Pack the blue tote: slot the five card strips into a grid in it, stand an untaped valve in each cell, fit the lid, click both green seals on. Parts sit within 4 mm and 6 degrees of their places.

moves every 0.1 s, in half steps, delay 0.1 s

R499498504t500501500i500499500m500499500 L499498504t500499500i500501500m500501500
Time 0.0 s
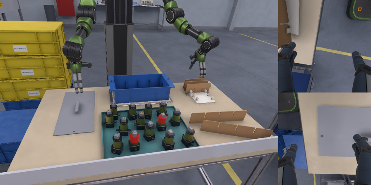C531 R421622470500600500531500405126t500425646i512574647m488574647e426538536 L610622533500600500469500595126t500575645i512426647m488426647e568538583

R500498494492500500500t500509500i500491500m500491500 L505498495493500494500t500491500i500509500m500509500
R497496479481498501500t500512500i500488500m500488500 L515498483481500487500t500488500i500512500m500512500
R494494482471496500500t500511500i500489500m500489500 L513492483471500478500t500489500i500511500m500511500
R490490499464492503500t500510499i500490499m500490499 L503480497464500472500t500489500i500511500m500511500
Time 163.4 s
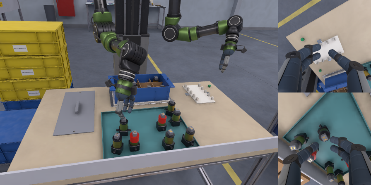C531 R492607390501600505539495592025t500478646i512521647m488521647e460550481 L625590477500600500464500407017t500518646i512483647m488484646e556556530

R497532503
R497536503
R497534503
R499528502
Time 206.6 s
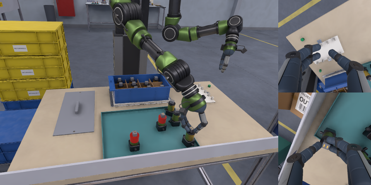C531 R560615378514598489425518563012t500486646i512512646m488517646e490525456 L625591477500600500464500407017t500518646i512483647m488484646e556556530

Rt500499500m500502501
Ri500495500
Ri500495500
Ri500495500
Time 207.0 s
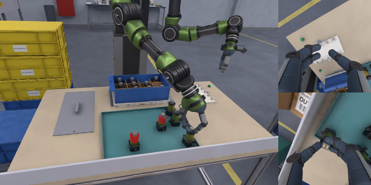C531 R560615378514598489425518563011t500484646i512509647m488517646e490525456 L625590477500600500464500407017t500518646i512483647m488484646e556556530

Rt500504499i500498499m500500501
Rt500511496i500494497m500495499
Rt500517492i500490494m500490497
R497488503t500517492i500489494m500490496
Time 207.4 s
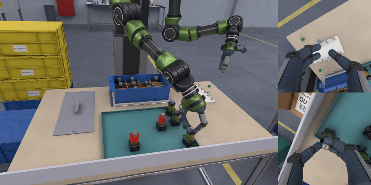C531 R560615378514598489425517563006t500487645i512505645m488516645e490525456 L625591477500600500464500407017t500518646i512483647m488484646e556556530

R497462505m500488496
R496422507498498499500i500493497m500487496
R493380512498496499500t500512495i500495499m500484494
R481364538500488500500
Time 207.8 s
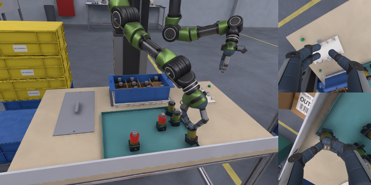C531 R560606379514598489424518563002t500490643i512502644m488518646e485532461 L626591477500600500464500407017t500518646i512483647m488484646e556556530

R467376578501476502500
R452410616503462503500
R441446642503452503500m500482493
R435472657503444505500
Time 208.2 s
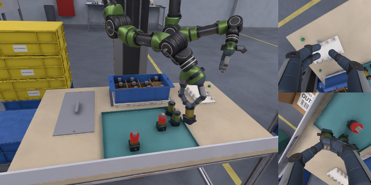C531 R555591390514599492417517553002t500490644i512502644m488518646e479540470 L625591477500600500464500407017t500518646i512483647m488484646e556556530

R434486662503442505500
R435492665503442505500
R435496665505442505500
R435496665505442505500
